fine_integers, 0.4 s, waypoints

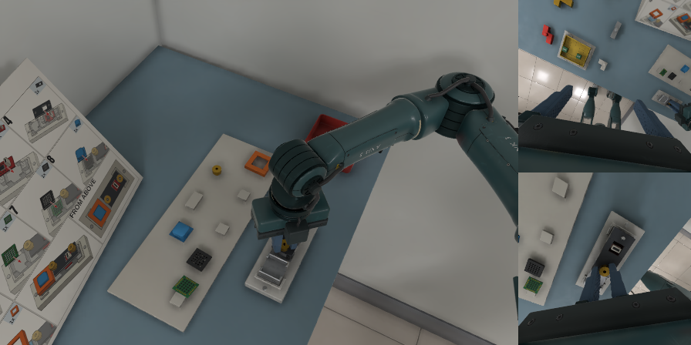R 406 -309 54, 0 0 -100, -89 -46 0, 17. L 507 88 329, 0 0 -100, 0 -100 0, 110. Base. Camera 393 62 739, 10 -59 -80, -98 -22 4
40552,-30941,5419,-26826,16305,20,1749,50735,8849,32857,31414,6,21,11000,0,0,0

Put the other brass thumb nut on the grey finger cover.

40558,-30939,5623,-26777,16382,29,2677,50735,8852,32855,31414,6,21,11000,2,-2,0
